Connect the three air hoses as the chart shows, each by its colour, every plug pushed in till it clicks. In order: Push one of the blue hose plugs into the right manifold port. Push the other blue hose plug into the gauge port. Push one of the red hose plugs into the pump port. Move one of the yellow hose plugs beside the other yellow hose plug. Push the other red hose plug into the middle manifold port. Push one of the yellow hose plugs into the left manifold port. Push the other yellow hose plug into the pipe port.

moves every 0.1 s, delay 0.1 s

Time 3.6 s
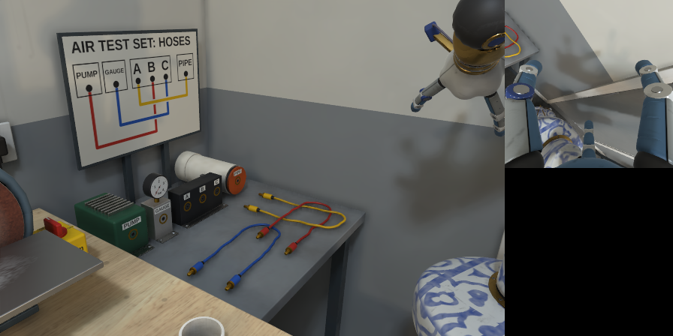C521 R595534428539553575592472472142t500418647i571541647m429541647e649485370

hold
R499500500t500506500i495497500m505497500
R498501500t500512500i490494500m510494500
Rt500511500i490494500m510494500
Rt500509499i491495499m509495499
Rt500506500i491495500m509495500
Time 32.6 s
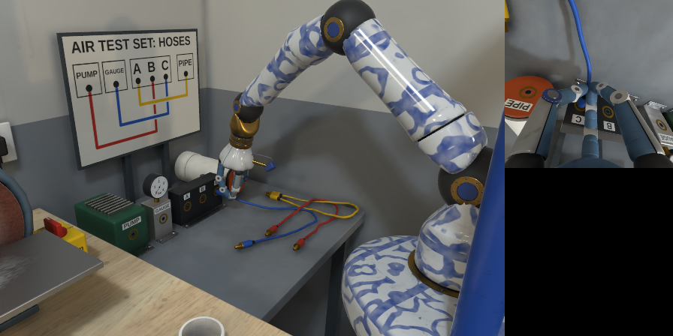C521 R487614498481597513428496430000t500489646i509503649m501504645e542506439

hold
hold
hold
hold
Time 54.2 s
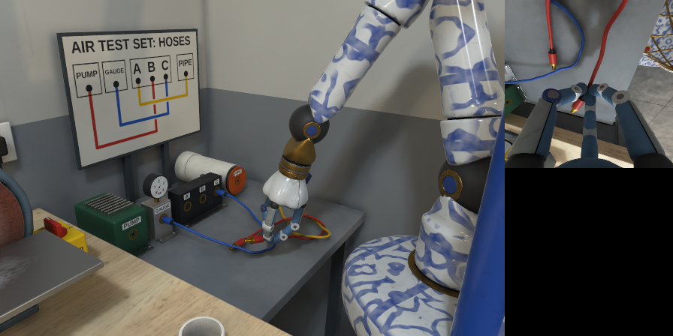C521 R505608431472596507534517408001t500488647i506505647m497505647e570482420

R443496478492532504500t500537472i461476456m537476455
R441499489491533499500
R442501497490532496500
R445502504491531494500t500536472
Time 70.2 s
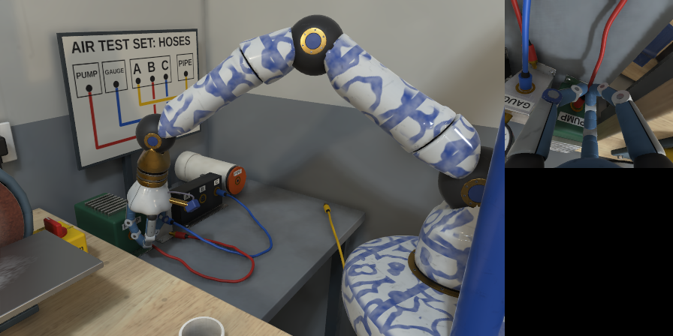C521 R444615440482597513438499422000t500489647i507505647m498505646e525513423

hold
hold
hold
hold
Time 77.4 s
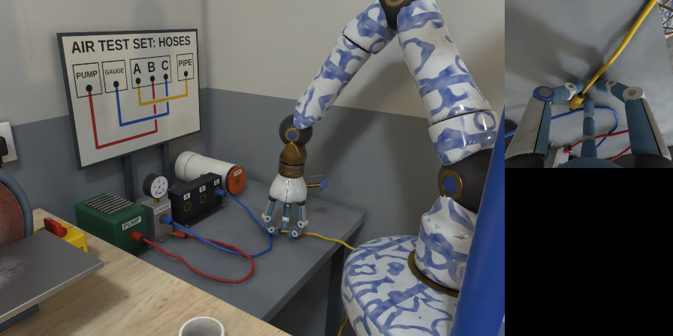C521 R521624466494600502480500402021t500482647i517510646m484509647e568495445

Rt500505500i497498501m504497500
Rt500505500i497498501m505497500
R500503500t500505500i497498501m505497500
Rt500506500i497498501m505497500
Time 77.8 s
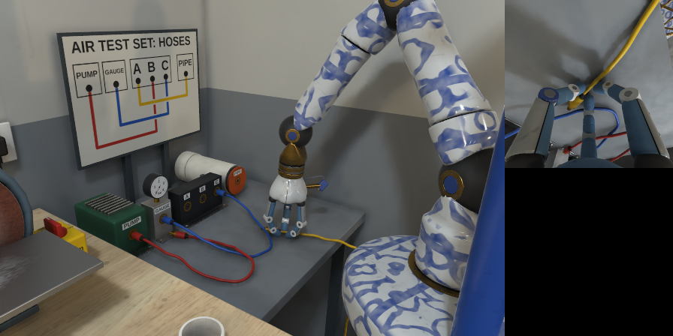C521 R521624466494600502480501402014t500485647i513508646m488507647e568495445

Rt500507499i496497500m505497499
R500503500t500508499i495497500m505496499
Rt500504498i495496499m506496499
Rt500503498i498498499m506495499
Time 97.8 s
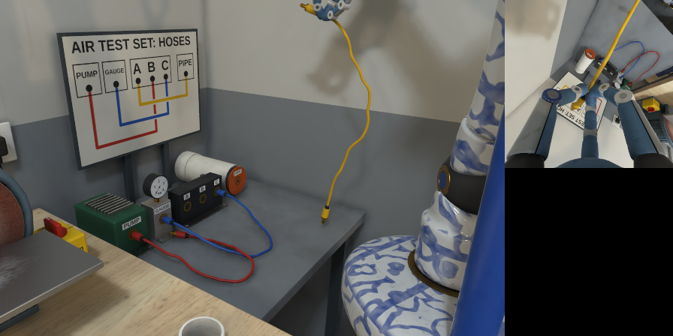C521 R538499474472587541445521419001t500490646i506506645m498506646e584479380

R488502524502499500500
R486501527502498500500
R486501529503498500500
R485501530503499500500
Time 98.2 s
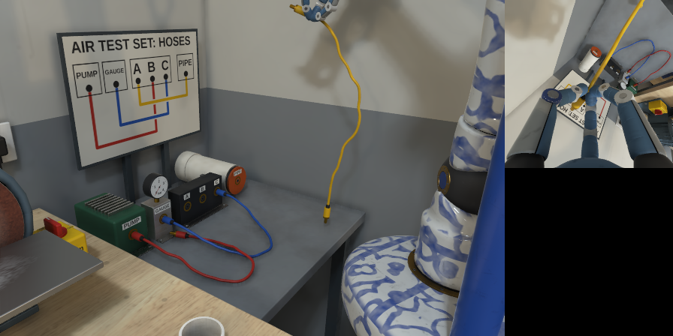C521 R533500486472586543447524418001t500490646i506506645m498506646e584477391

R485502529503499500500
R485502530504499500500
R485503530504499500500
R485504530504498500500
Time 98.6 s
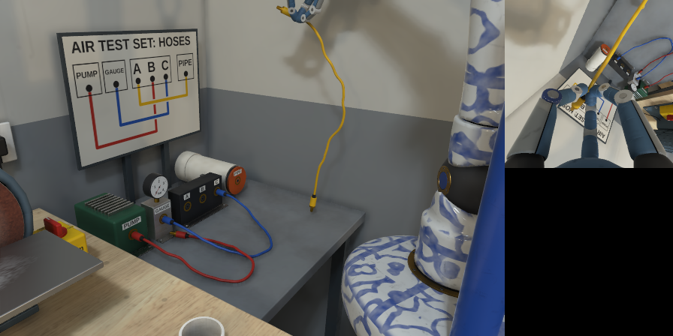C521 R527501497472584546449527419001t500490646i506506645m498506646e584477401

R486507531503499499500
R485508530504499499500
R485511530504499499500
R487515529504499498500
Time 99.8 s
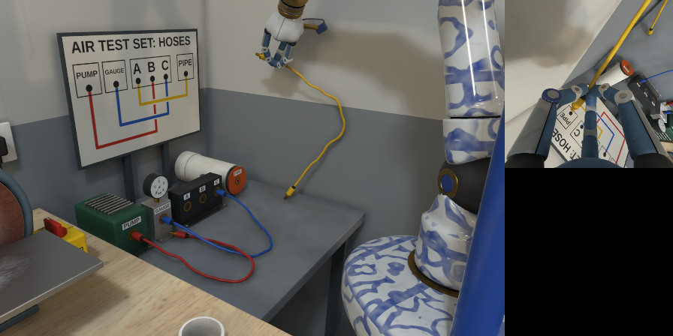C521 R517531521486580558454547425001t500490646i506506645m498506646e579482423

R503540494500504494500
R503540494500505494500t500532477i468480468m534476462
R501539493500505494500
R501539492499505495500t500527483i474483477m529479472
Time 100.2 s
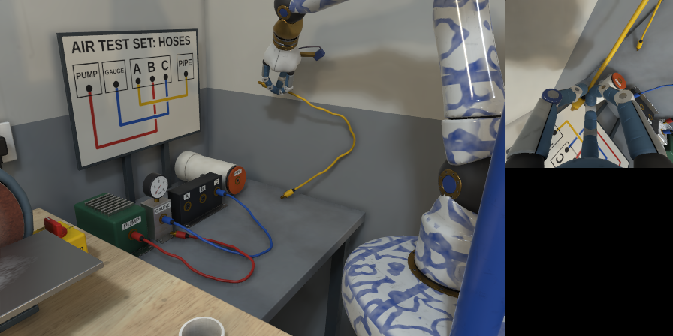C521 R519550519498580560454553428001t500489646i506506645m498506646e576483425

R501539491498506495500t500521487i479486484m523483479e491507513
R501538491498507494500t500518490i483488488m519485484
R500539491498507494500
R499539490498507495500
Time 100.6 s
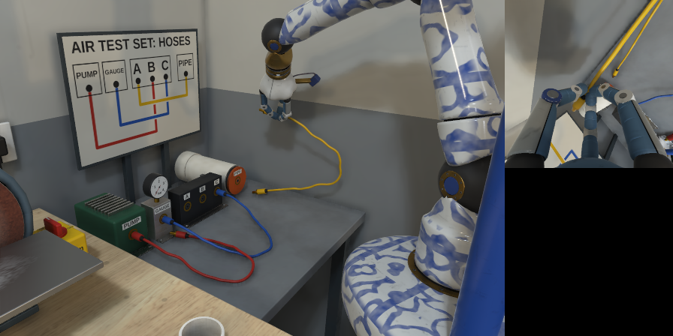C521 R519565515509581557452554431001t500489647i507505645m498506647e573485429

R499539490497508495500
R499538491497508495500
R499537491497508496500
R498536490497508497500
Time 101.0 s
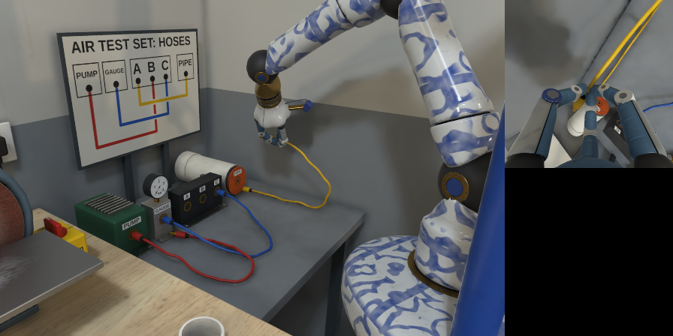C521 R519584511522582552448555435001t500489647i507505645m498506647e563492437

R498536491497508497500
R497535491496508498500
R496534491495509500500
R495532492495510501500
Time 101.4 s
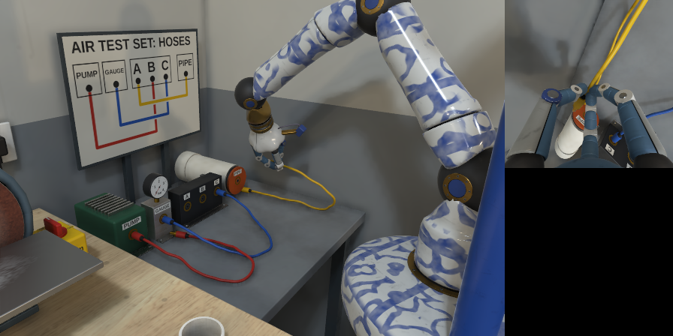C521 R518597507530584545443554438001t500489647i507505645m498506647e557497441

R495531493494510502500
R495529492493510504500
R496526493493509505500
R497523494493507506500
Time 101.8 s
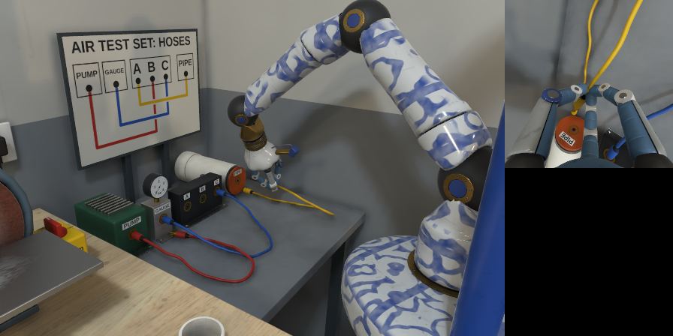C521 R516611503533589533432546443002t500489647i507505645m498506647e551505448

R498519495493504507500
R500516496493502509500
R501514496493501509500
R501512497494500509500t500521488i481487485m521483481
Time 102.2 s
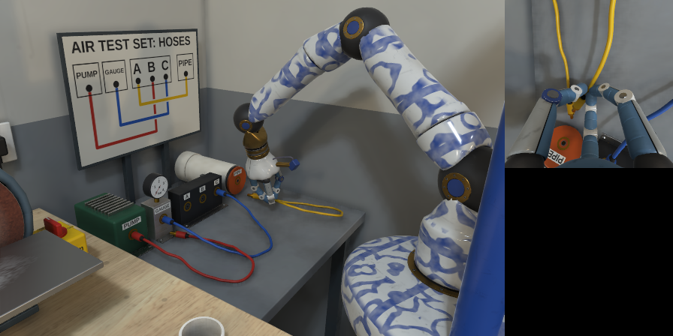C521 R515620501523595521424531443002t500489647i507505645m498506647e554509453

R501509497495499507500e514502510
R501506498496499505500
R500503500498500503500t500519490i483488488m519484484
R500501500
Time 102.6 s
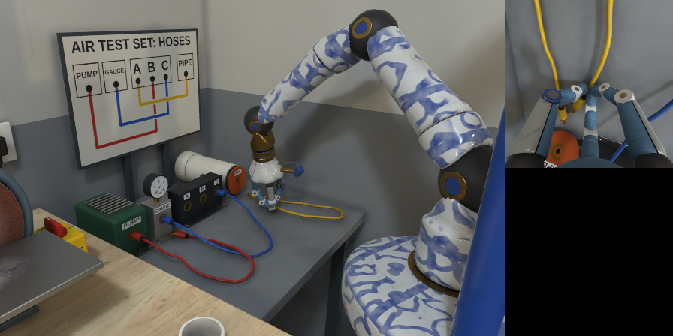C521 R515623500515598516422522441001t500489647i507505645m498506647e558510456

Ri483488487m519484483
hold
hold
hold
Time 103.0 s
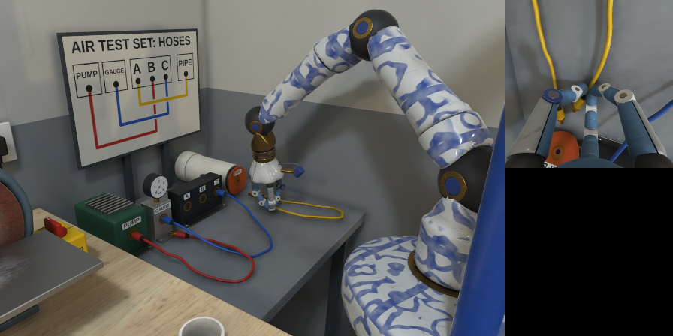C521 R515623500515598516422521441002t500489647i507506645m498506647e559510456

hold
Ri482488487
hold
hold
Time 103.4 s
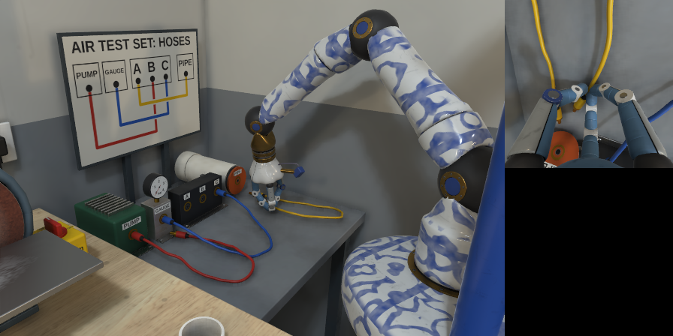C521 R515623500515598516422521441002t500490647i507506645m498506647e559510456

hold
Rt500517490i483489488m518485484
Rt500509494i491493493m509491491
Rt500496498i504501499m493500497
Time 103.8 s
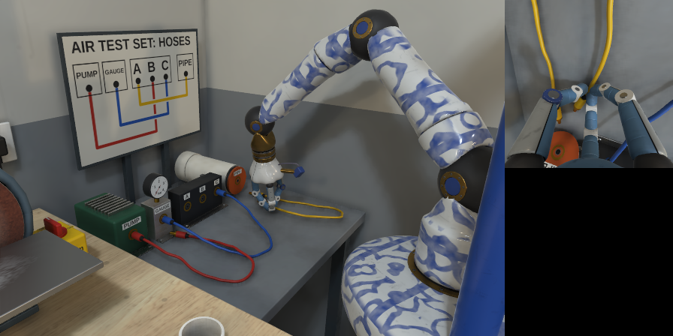C521 R515623500515598516422521441002t500490647i508506645m498507647e559510456

Rt500489500i511505501m484505500
Rt500489500i512505502m483506501
Rt500492501m486504502
Rt500498500i503502501m494501501
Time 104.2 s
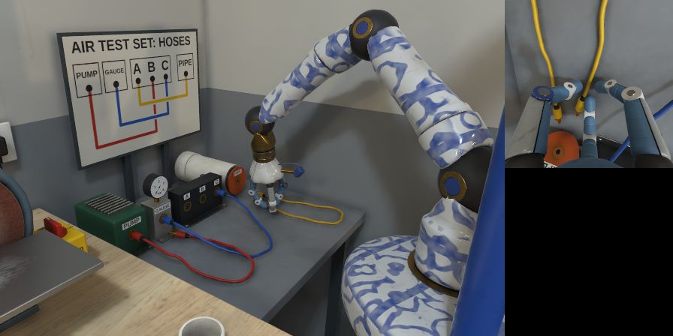C521 R515623500515598516422521441028t500478646i519511646m482511646e559510456

Rm499500500
Rt500501500
R500499500
R500498500
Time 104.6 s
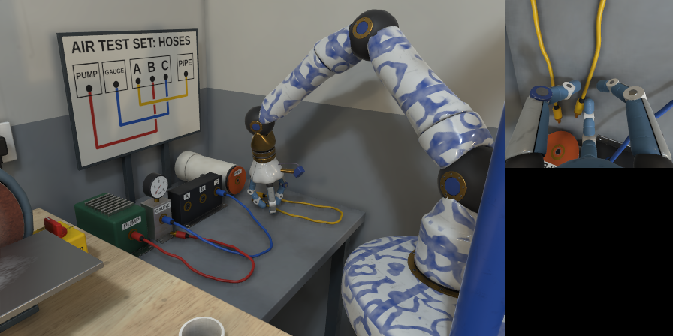C521 R515623500515598516422521441029t500478646i519511647m481512646e559510456

R500496500
R500492500
R500485500
R500477497501501502500
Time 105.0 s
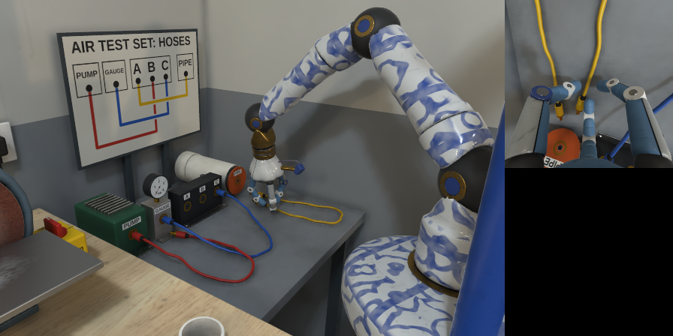C521 R515619500515598516422521441029t500478646i519511647m481512646e560508455

R499469490503503508500
R498466479506506516500
R496467465508510526500
R494473453508514532500
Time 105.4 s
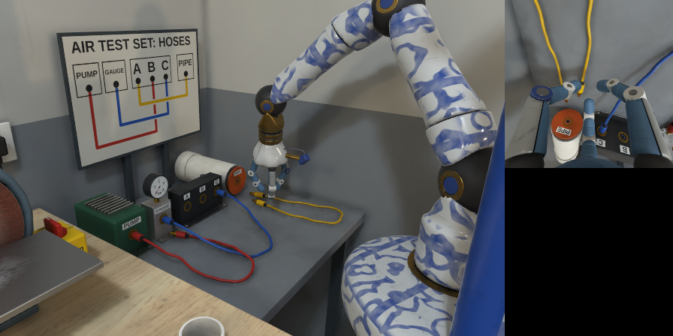C521 R513606491494597524414507450028t500478646i519511647m481512646e569493442

R492481444503517530500
R490488439496518524500
R488495438490519517500
R488499437486520511500
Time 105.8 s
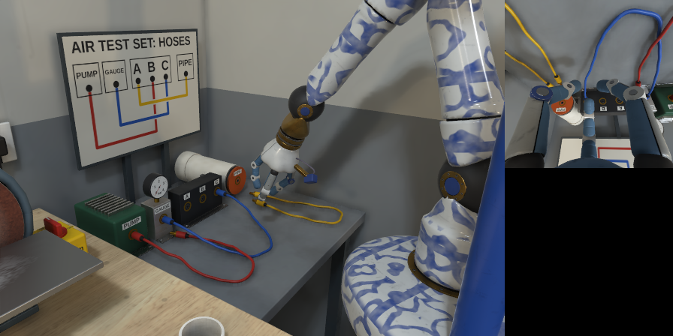C521 R509600470468590529407476471028t500478646i519511647m481512646e574483423

R487504438484520505500
R486508438483521498500
R484515439482522487500
R485523444483520479500
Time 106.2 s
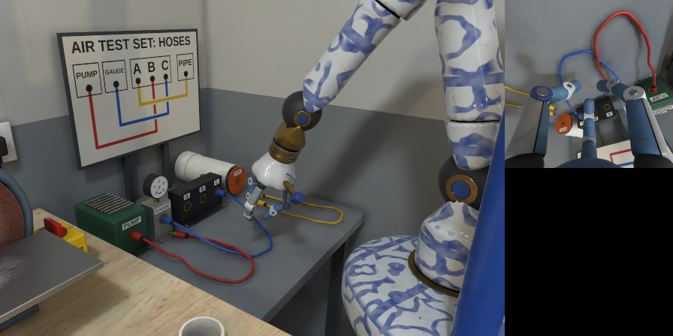C521 R502602440476596517404474511028t500478646i519511647m481512646e568481413

R488532457486516478500
R492538472491511483500
R496537486495505491500
R499531495
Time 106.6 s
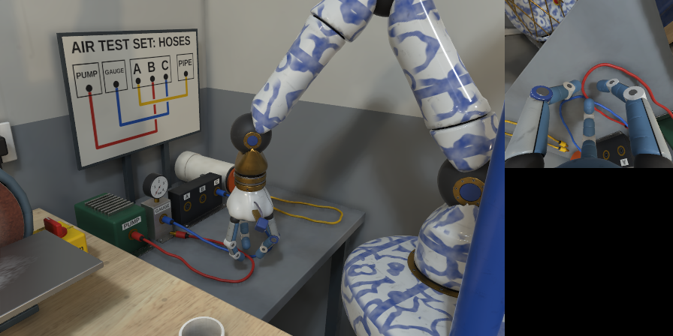C521 R499616427502600506405500530028t500478646i519511647m481512646e553489419

R501522499
R500514499500500501500t500504500i497498500m503498500
R500506500t500505500i496497500m504497500
Rt500505500
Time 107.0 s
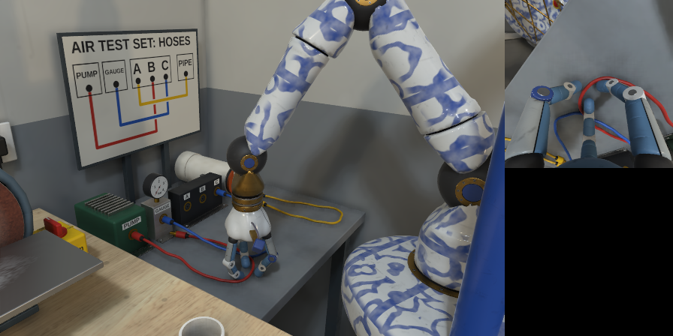C521 R499624427502600505405500530025t500480646i518510646m482511646e545494422

Rt500505500i496498500m504497500
Rt500505500i496498500m504498500
Rt500505500m504498500
Rt500505500i496498500m504498500
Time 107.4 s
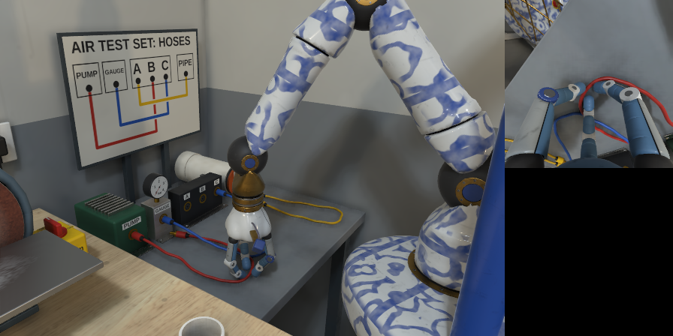C521 R499624427502600505405500530015t500486647i514508646m487508647e545494422

Rt500505500i496497500m504498500
Rt500506500i496497500m505497500
Rt500507499i495496500m506497499
Rt500508498i494496499m507496498
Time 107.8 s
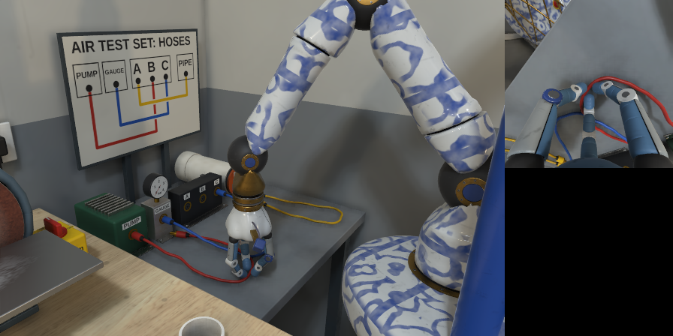C521 R499623427502600505405501530011t500488648i512508648m488507648e545494422

Rt500503498i493495499m507495498
Rt500514493i485491491m515490491
Rt500528483i470482476m530482475
Rt500538471i461477458m539476457
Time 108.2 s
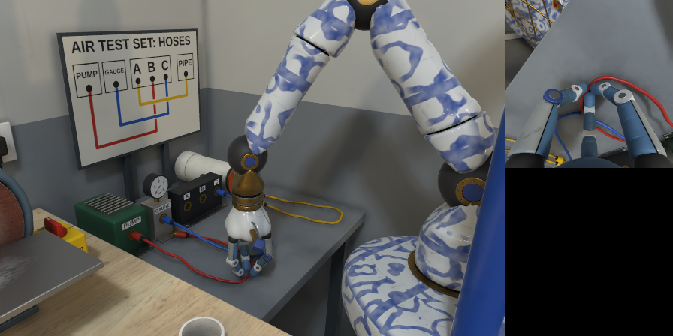C521 R499624427502600505405500530004t500489648i508506647m493506647e545494422

Rt500538470i462476458m537476457
Ri465476460
Rm536476458
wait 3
R500502501
R506502499500504500500
R514502497501509501500
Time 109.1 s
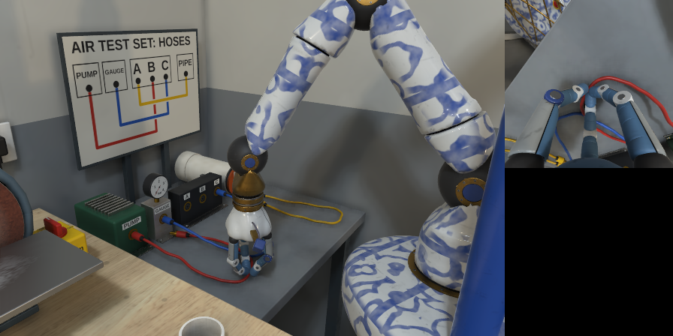C521 R499624427502600505405501531001t500491648i504506645m495506646e545494422

R522502494501514501500
R527502492500517500500
R528502492500517500500
R528502492500515500500t500536471i466476461m536476459
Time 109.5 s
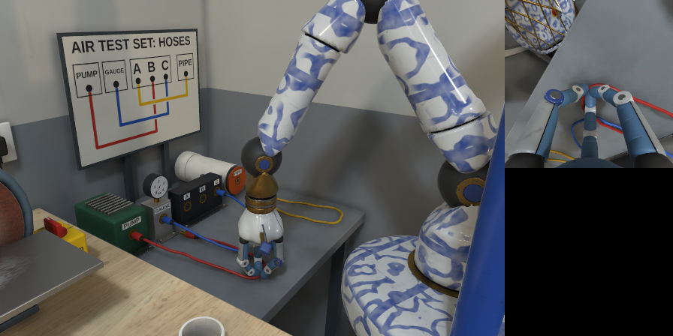C521 R507624424501600505414498550002t500492647i504509645m495507646e549490417

R527501493500512499500t500525481i474480474m528480473
R524501494500508498500t500503494i496486492m506493492
R521501495500504497500t500486500i515495502m489503501
R517500496t500479503i517493502m483499501
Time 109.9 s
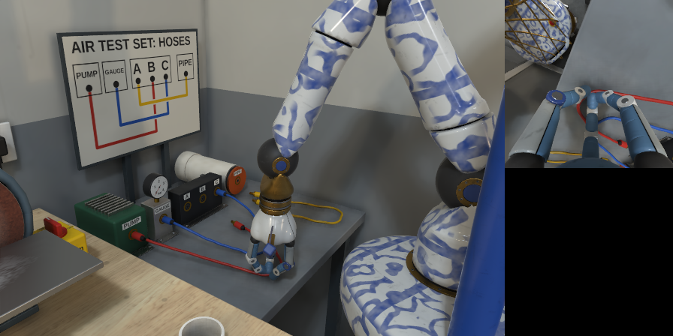C521 R513624422500600505422496563006t500498642i503519644m497511644e551488414

R506497499500500498500i515497502m483505503
R502496500t500494502i511491501m485503503
R501490499500500501500i507489500m492501502
R502483499500500504500t500501500i503489499m500499501
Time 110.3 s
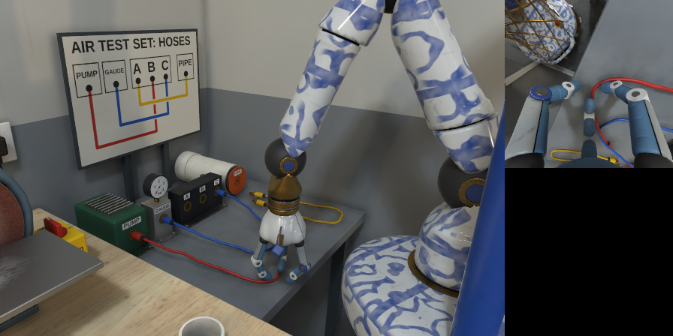C521 R516622422502600505423498564033t500477646i521518648m480512646e552488414

R502476500499500506500i500490498
R502471501499499507500i497491497m504499499
R502470501500499507500i495492497
R501473500500499507500i494498499
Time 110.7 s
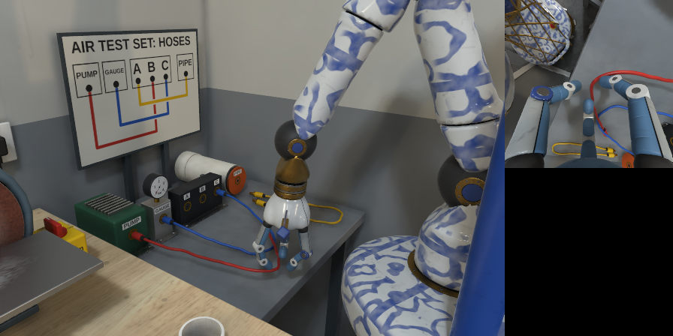C521 R516611422492600505423491564031t500478647i524507646m480511647e568481409

R500479500500500505500i496504501
R500485500500500503500i497505501
R500492500500500502500
hold
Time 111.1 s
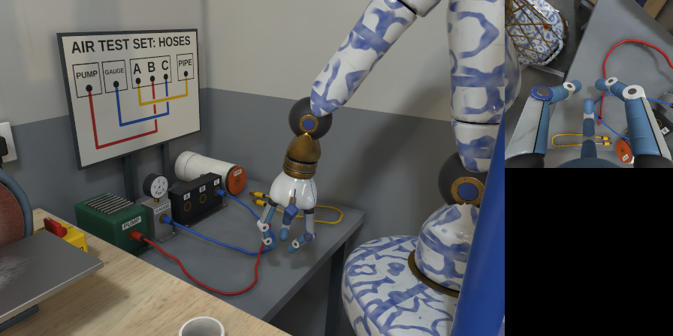C521 R516603422485599505424485563028t500478647i519510646m481511646e576479404

Ri500501500
hold
hold
hold
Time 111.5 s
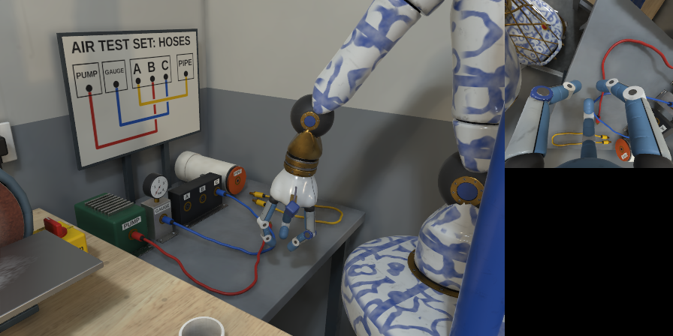C521 R516603422484599505424485563028t500478647i519511647m481511646e576479404

hold
hold
hold
R496497504501494501500
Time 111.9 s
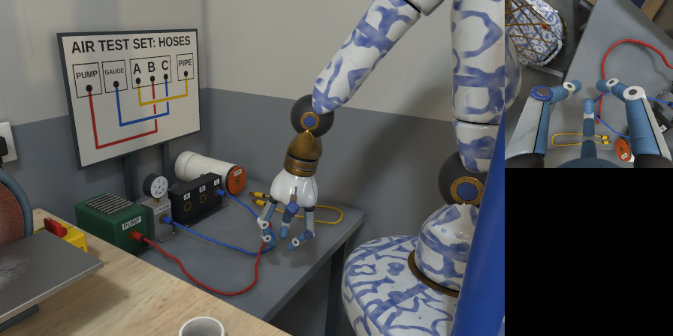C521 R516603422484599505424485563028t500478647i519511647m481511646e576479404

R491495507503487502500
R485495511505481501500
R481498514506476498500
R477508516504472491500
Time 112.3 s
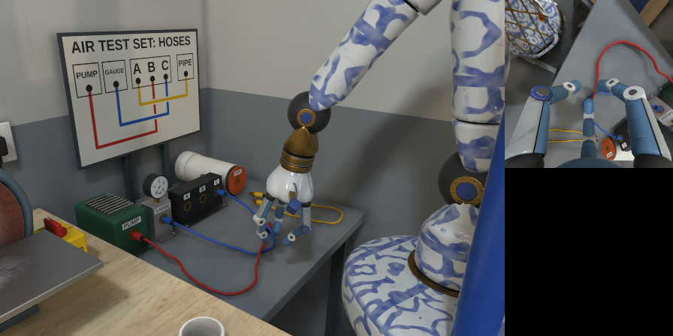C521 R511601425482598506413481545028t500478647i519511647m481511646e573479407

R476519516502472485500
R481531512501479486500
R490537507501488491500e460523528
R496535502501495496500
